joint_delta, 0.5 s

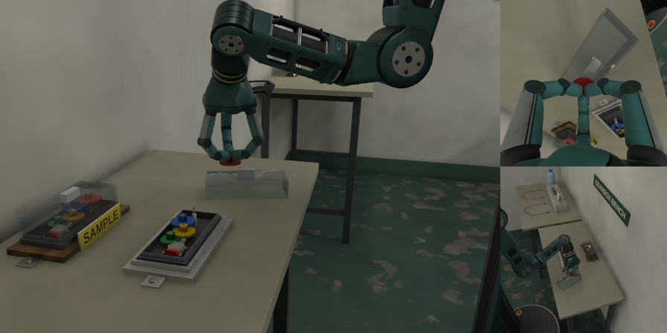R joints -32 4 103 -42 -101 -104, 391 105 68, 0 -1 -100, -57 82 -1, 5, tips 0 -11 136, 9 5 136, -9 5 136. Torso joints 739. Base. Camera 37 798 315, 39 -86 -32, -91 -41 1

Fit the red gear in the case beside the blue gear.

R317632326503412667495t500504497i494497495m506497495 B500500500
